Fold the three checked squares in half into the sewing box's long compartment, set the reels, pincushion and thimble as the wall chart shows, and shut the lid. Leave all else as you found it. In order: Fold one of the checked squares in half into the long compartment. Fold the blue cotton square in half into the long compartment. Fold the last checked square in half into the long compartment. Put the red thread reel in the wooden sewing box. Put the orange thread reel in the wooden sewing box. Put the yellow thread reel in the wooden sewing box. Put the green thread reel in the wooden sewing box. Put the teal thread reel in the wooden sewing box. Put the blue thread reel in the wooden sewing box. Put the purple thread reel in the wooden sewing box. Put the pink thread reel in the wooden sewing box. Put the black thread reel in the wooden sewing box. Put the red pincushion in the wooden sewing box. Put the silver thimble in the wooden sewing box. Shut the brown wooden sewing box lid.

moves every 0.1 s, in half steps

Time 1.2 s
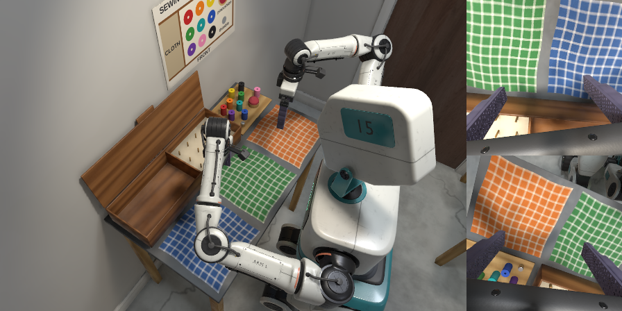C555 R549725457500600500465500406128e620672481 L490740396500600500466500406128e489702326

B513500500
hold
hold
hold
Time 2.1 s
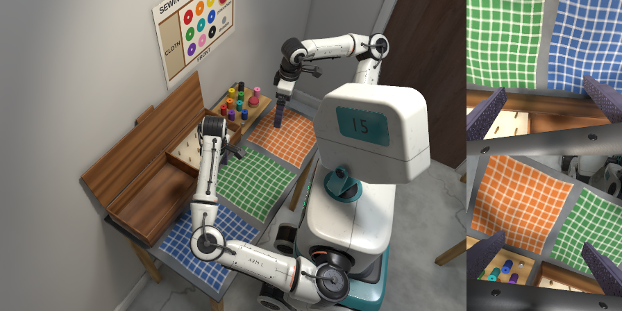C555 R548724458500600500465500406128e617672482 L489740396500600500465500406128e486702328

L504504501500512500460e501478491
L506504502500516500500e501480491
L509508501500522500460e501482491
L512512501500528500460e501482491
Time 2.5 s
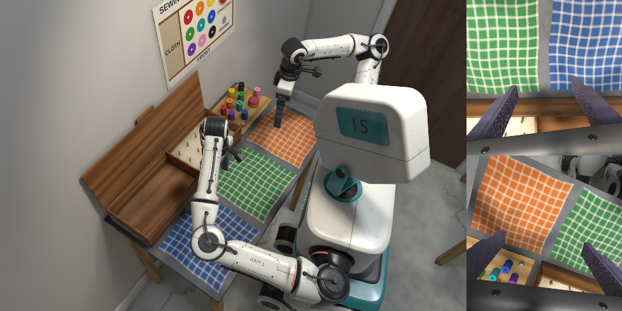C555 R548724458500600500465500406128e617672482 L491741397500600500453500412088e487698326

L512512501500532500462e501484491
L513514502500534500500e503482492
L513514502500536500500e503484492
L513514502500536500500e501494496
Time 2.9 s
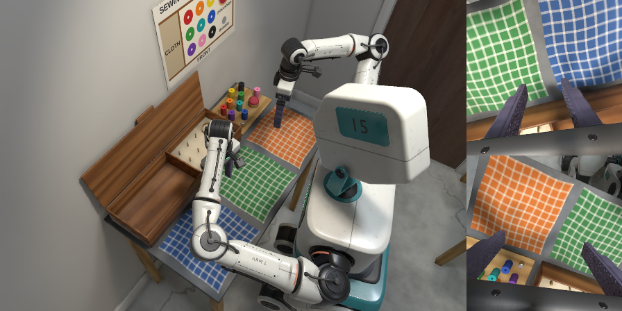C555 R548724458500600500465500406128e617672482 L493744397499600500434499425056e487694324

L513512502501534498500
L513514502501534498500
L513514502500534500500
L513514502500536500500
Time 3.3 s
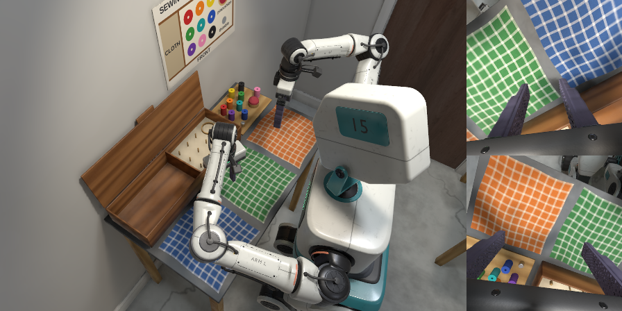C555 R548724458500600500465500406128e617672482 L497748397500600500415500448050e487696324

L513514502500536500500
L513514502500534500500
L513514502500534500500
L513514502500534500500
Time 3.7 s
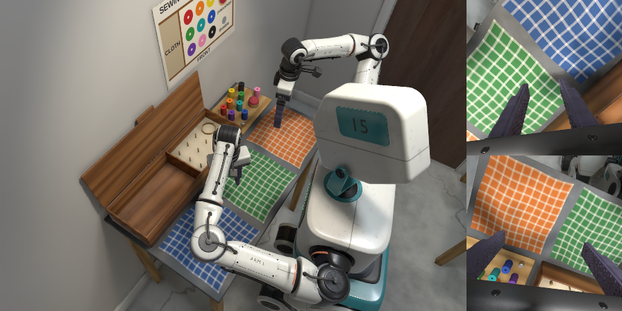C555 R548724458500600500465500406128e617672482 L500751398500600500404500473050e486698325

L513514502500536500500
L513514502500536500500
L513514502500534500500
L513514502500534500500e501504503
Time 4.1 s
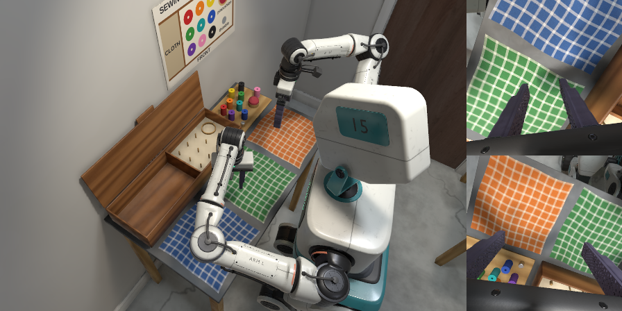C555 R548724458500600500465500406128e617672482 L502754398500600500400500500050e486701326

L513514502500536500500
L513512502500534500500
L513512502500532500500
L512512501500532500500
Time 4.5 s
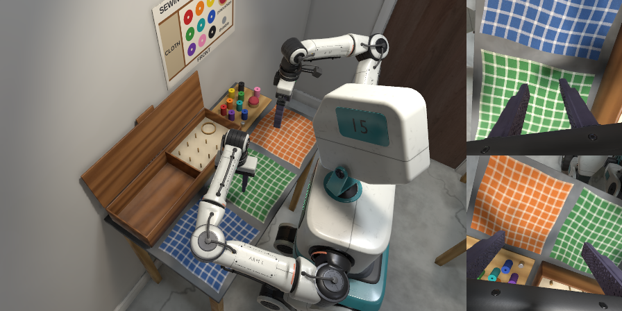C555 R548724458500600500465500406128e617672482 L505756398500600500403500524050e486703327

L510512500500528500500
L509510501500524500500
L509508501500522500500
L507508500500518500500
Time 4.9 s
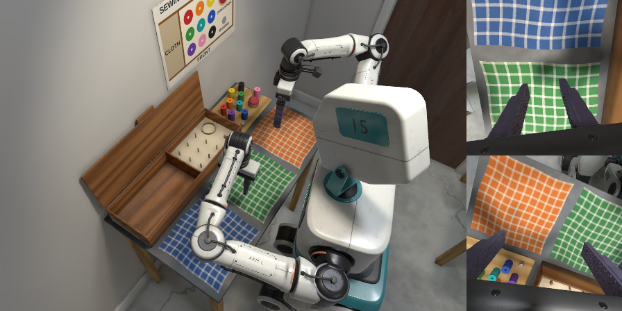C555 R548724458500600500465500406128e617672482 L508759399500600500411500546050e486704328

L504508501500516500500
L504506501500512500500
L504504501500508500500
L503502499500506500500
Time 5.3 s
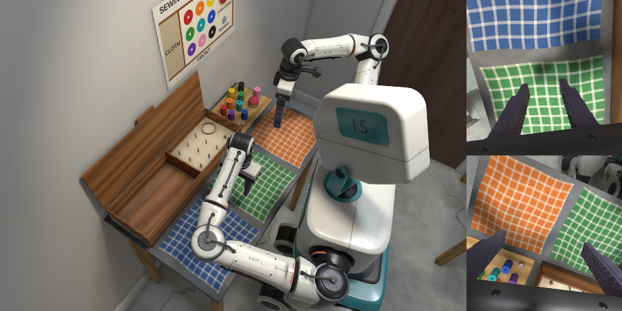C555 R548724458500600500465500406128e617672482 L509760399500600500416500554050e486705328

hold
L500500500
hold
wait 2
R501500503500504500500
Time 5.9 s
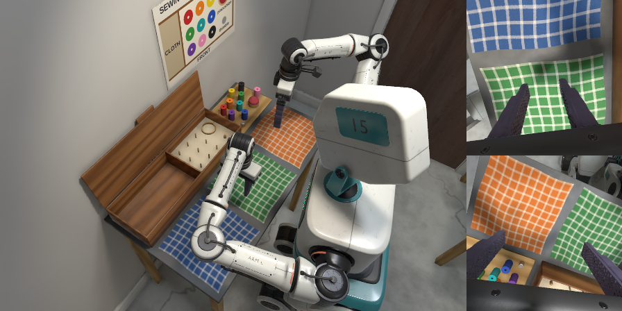C555 R548724458500600500465500406128e617672482 L509761399500600500417500555050e486706328

R504502505499508502500
R506504509498514503500
R508506513496520502500e518510502
R510510517496524502500e523512501
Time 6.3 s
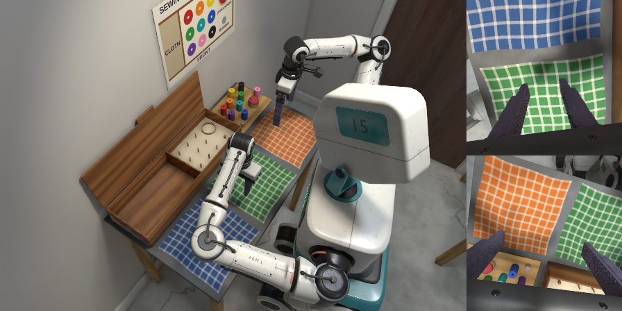C555 R549725460498600498453497412128e620675482 L509760399500600500417500555050e486705328

R510512517495530504500e524522504
R512514518493534503500e524528507
R512518518492538502500e526532508
R511522515489540502500e525538510
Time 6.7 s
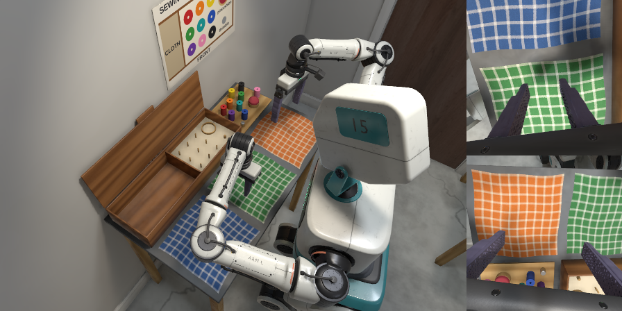C555 R552729464494600492431491428128e626681484 L509761399500600500417500555050e486706328

R509526511489542502500e524544511
R507530507487544501500e519546511
R503534502486542500500e514550512
R498536496484542499500e505554513
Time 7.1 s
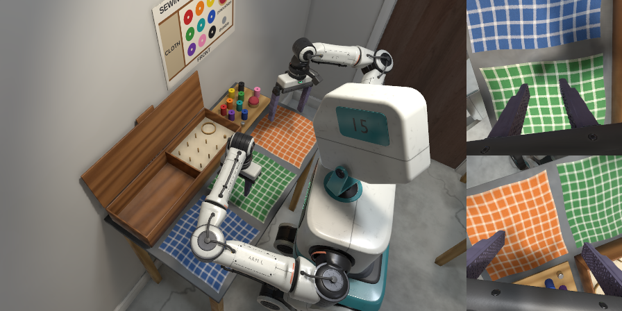C555 R553736465490598484412483456128e630692487 L509761399500600500417500555050e486705328

R495536489483542496500e500556514
R490536483482540495500e493556514
R484536477483538493500e482556516
R480536469484534491500e470552519
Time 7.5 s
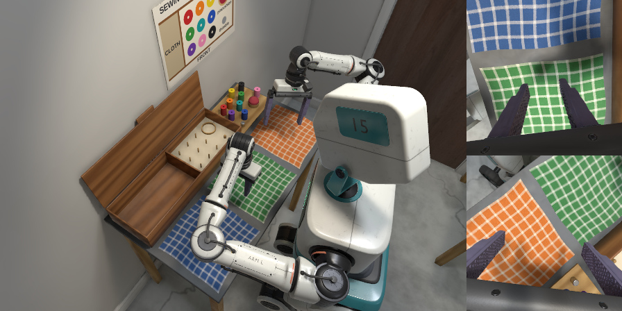C555 R550744461487596474402484487128e628705490 L509761399500600500417500555050e486705328

R477534463486532488500
R475530459489530488500e457542514
R473526458492528487500
R473522455495526487500
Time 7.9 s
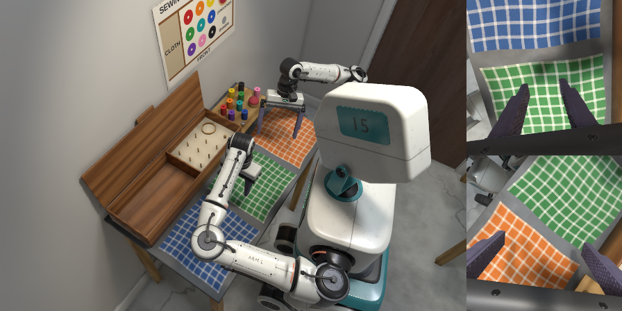C555 R545750452490595470401492508128e618716494 L509760399500600500417500555050e486705328

R474520456499524487500e440524510
R478516458502522487500e460472509
R481512460505522489500e459464506
R482514463508522488500e452476503 Le500502500
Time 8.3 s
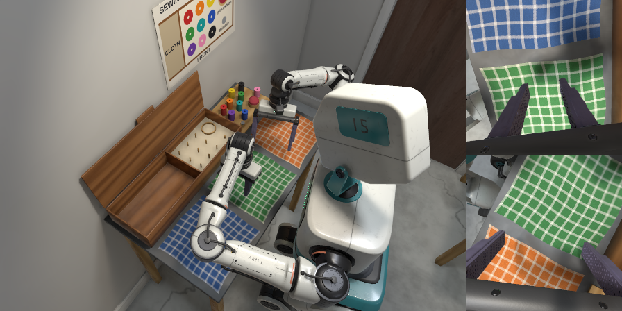C555 R539755442495596474404502528128e605716495 L509761399500600500417500555050e486705328

R486514471510520490500e450484502
R490510476513518492500e452478499 Le500502500
R491508482515518493500e455476496 Le499494497
R492506487513516495500e463470494
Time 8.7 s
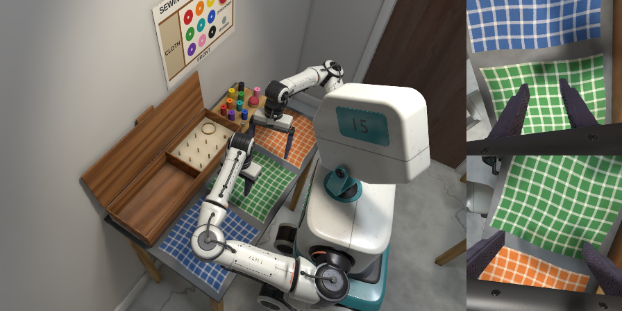C555 R537757437499599484409505542128e594711495 L509760399500600500417500555050e486705328

R496506492515516496500e467472495
R496504495514514497500e473472494
R497504498513512499500
R497504501511512498500e482478495
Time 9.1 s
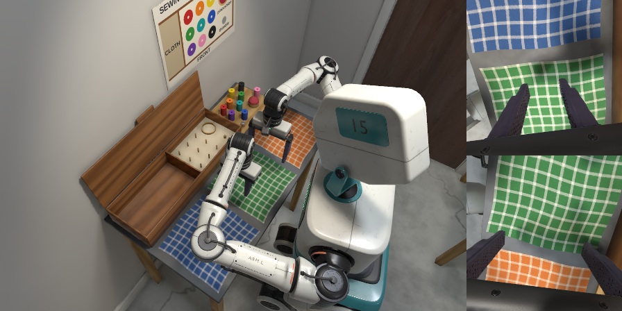C555 R536758436500600495414502552128e587705494 L509761399500600500417500555050e486705328

R499502502508510498500
R498500503507506500500
R499500502504504501500e493488495
hold
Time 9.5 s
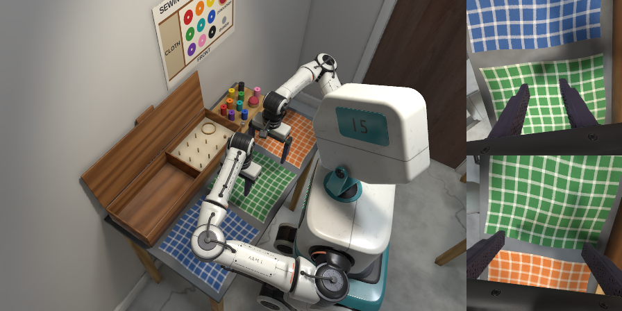C555 R536758437500600500417500556128e585702493 L509761399500600500417500555050e486705328

R500500500
R500502500500500500500
hold
R500500500
R502502501500500500460 L500502500
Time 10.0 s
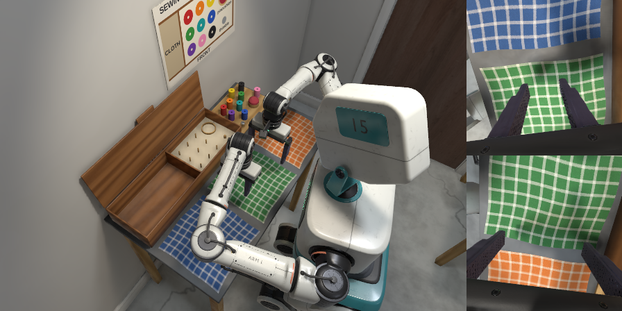C555 R536758437500600500417500556128e585702493 L509761399500600500417500555050e486705328

R502506501500500500460 L500506500
R500512500500500500460 L500510500
R500516500 L500514500
R501520498 L500518500
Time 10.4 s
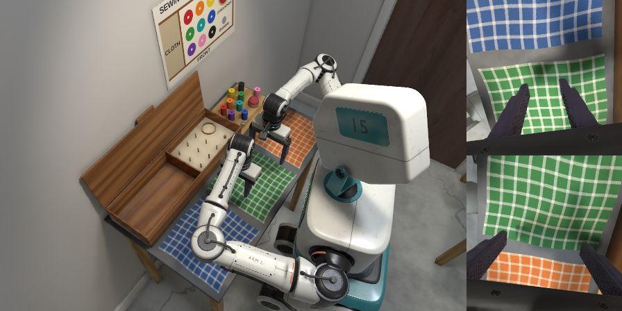C555 R536761437500600500417500556111e585703493 L509763399500600500417500555050e486706328

R501524498500500500460 L500520500
R501526498500500500461 L500522500
R501528498 L502524501
R501528498 L500524500
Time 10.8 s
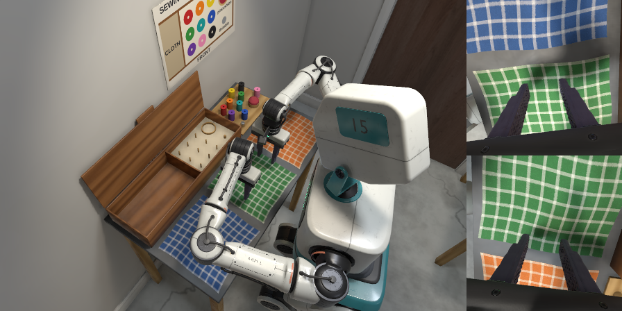C555 R536766437500600500417500556050e585705493 L509768399500600500417500555050e486709328

R501526498 L500524500
R501524498 L500522500
R500522500 L500518500
R500518500 L500516500
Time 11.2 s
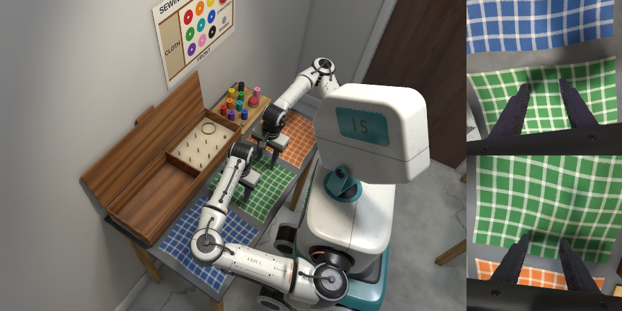C555 R536772436500600500417500556050e585707494 L509773399500600500417500555050e486712328

R500516500 L500514500
R501514498 L500512500
R500512500 L500510500
R500508500 L500508500
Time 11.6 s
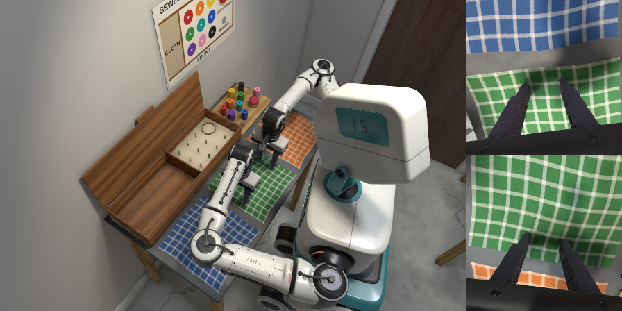C555 R536775436500600500417500556050e585709494 L509775399500600500417500555050e486713328

R500506500
L500506500
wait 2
R500504500500500500497 L500506500500500500497
L500504500
hold
R500502500500500500508 L500504500500500500496
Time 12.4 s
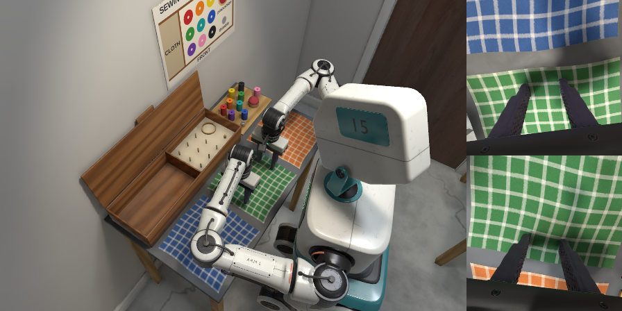C555 R536775436500600500417500556050e585709494 L509775399500600500417500555050e486713328

R500502500500500500497 L500504500500500500508
L500504500500500500497
hold
R500502500500500500508
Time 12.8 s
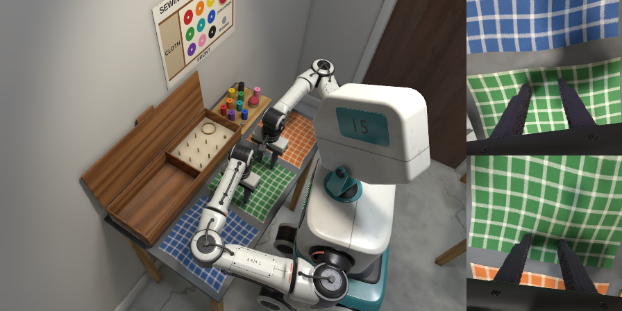C555 R536775436500600500417500556045e585709494 L509775399500600500417500555046e486713328

R500502500500500500497 L500504500500500500508
L500504500500500500497
hold
R500502500500500500508
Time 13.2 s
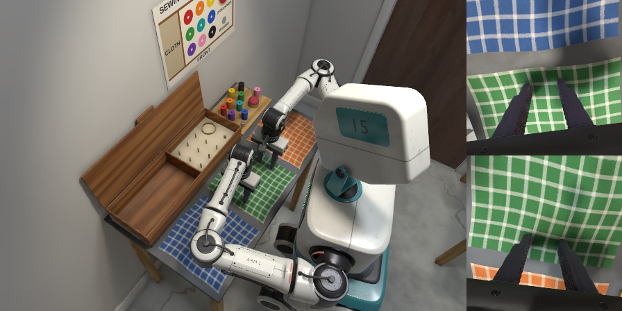C555 R536775436500600500417500556043e585709494 L509775399500600500417500555041e486713328

hold
R500502500500500500497 L500504500500500500497
hold
L500504500500500500497
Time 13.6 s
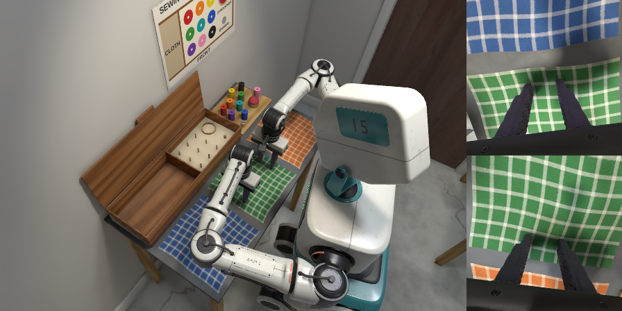C555 R536775436500600500417500556044e585709494 L509775399500600500417500555036e486713328

hold
R500502500500500500497 L499504502500500500497
hold
R500502500500500500497 L500504500500500500497
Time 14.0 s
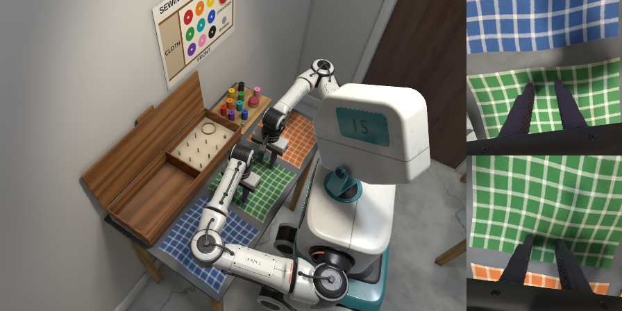C555 R537775436500600500417500556035e585709494 L509775399500600500417500555031e486713328

hold
R500502500500498500497 L500504500500500500497
hold
R500502500500500500497 L497504501500500500497
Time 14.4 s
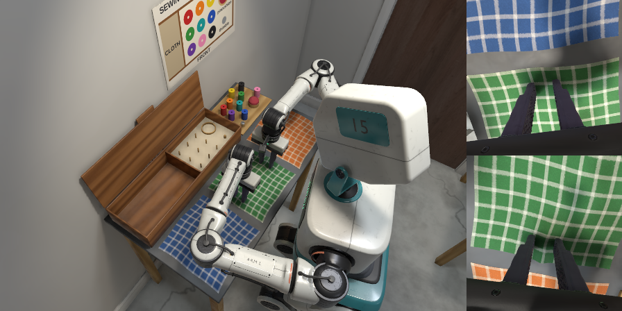C555 R537775436500600500417500555029e585709494 L509775399500600500417500556026e486713328

hold
R499502502500500500497 L500504500500500500497
hold
R500502500500500500497 L500504500500500500497
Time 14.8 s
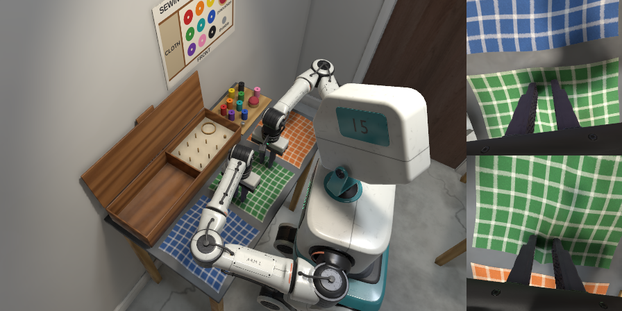C555 R537775436500600500417500556024e585709494 L509775399500600500417500556021e486713328

hold
R500502500500500500497 L500504500500500500497
hold
R499502502500500500497 L498504499500500500497
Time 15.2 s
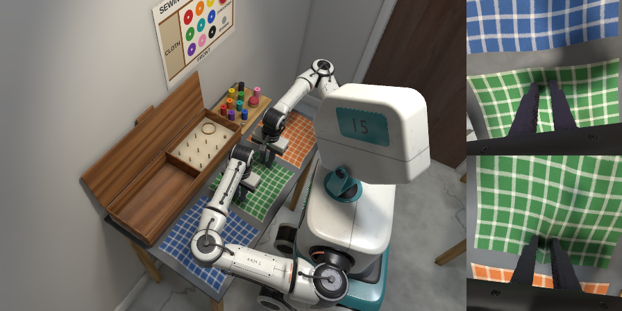C555 R537775436500600500417500556018e585709494 L509775399500600500417500556016e486713328

hold
R500502500500500500497 L499504502500500500497
hold
R499502502500500500497 L500504500500500500497
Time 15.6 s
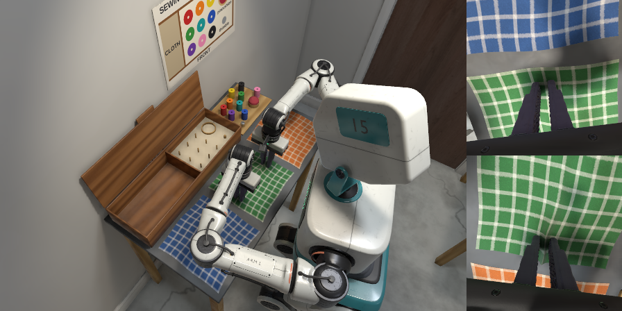C555 R537775436500600500417500556013e585709494 L509775399500600500417500556010e486713328

hold
R500502500500500500497 L497504501500500500497
hold
R500502500500500500497 L500504500500500500497
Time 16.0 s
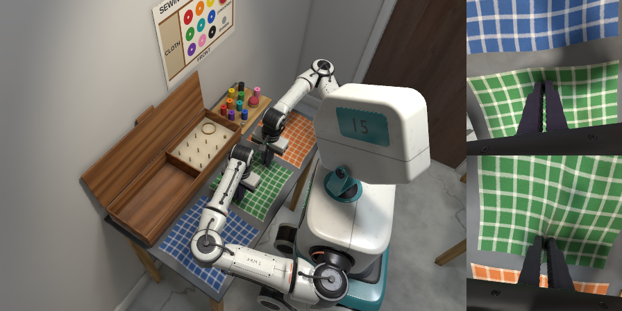C555 R537775436500600500417500556010e585709494 L509775399500600500417500556005e486713328

hold
R500502500500500500497 L500504500
hold
hold
L500498500500500500540
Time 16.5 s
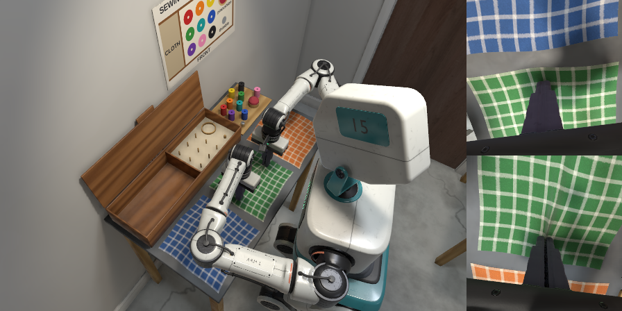C555 R536775436500600500417500556002e585709494 L509775399500600500417500556000e486713328

L501492503500500500540
R500502500500500500508 L502486504500500500540
L504484505500500500540
L502486504500500500540
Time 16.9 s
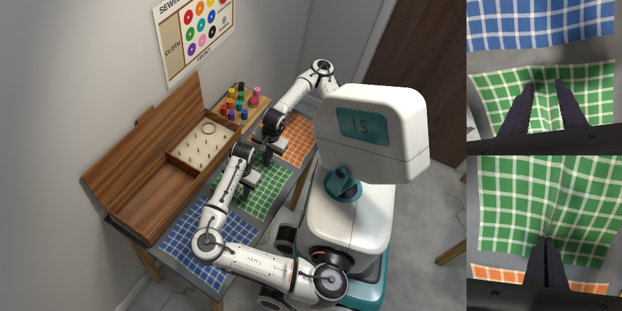C555 R536775436500600500417500556002e585709494 L510772399500600500417500556047e486712329

L501490503500500500540
L502494501500500500523
hold
hold
hold
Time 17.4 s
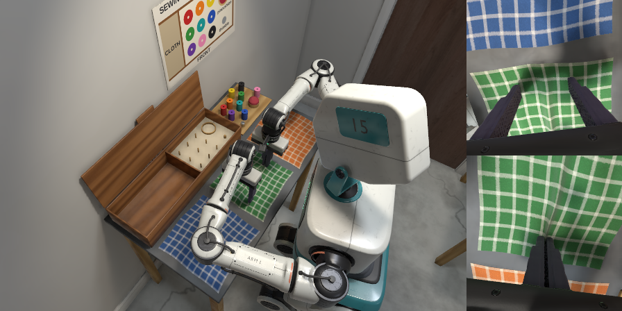C555 R536775436500600500417500556002e585709494 L510771400499600500417500556078e486711329

L502506501
L501510503
L501514503
L502514501
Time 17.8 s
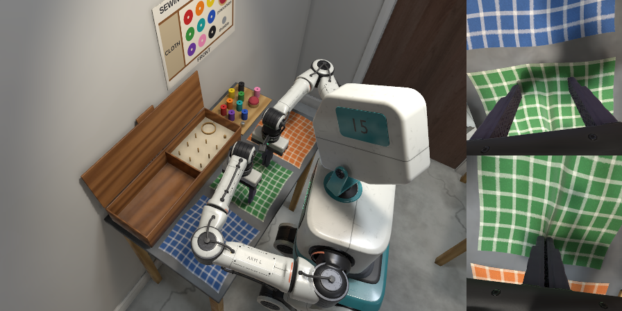C555 R536775436500600500417500556002e585709494 L510774400500600500417500556078e486712329

L502514501
L502512501
L502508501e500498500
L502504501e500496500
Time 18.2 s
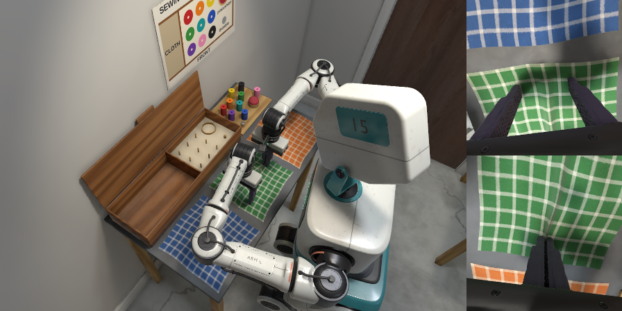C555 R536775436500600500417500556002e585709494 L510775400499600500417500556078e486713329

hold
hold
L502504501501500498497
hold
hold
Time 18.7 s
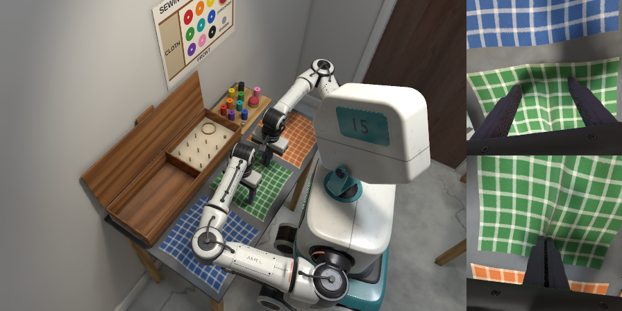C555 R536775436500600500417500556002e585709494 L510775400500600500417500556077e486713329

L502504501500500500508
L502504501500500500497
hold
hold
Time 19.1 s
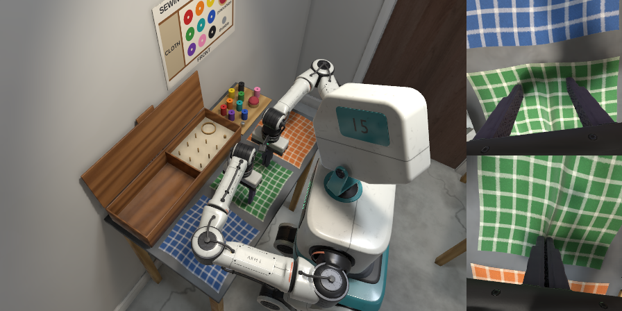C555 R536775436500600500417500556002e585709494 L511775400500600500417500556072e486713330

L499504502500500500497
hold
L500504500500500500497
hold
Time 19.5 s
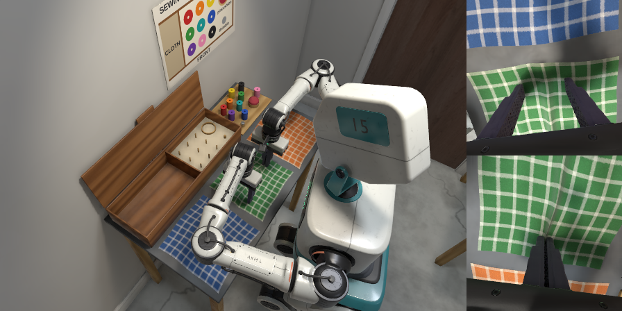C555 R536775436500600500417500556002e585709494 L511775400500600500417500556067e486713330

L500504500500500500497
hold
L500504500500500500497
hold
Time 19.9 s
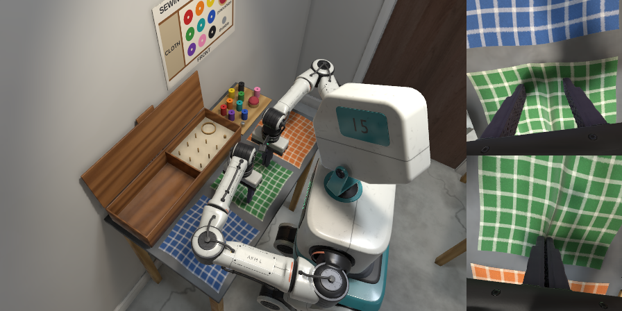C555 R536775436500600500417500556002e585709494 L511775400500600500417500556062e486713330

L500504500500500500497
hold
L499504502500498500497
hold
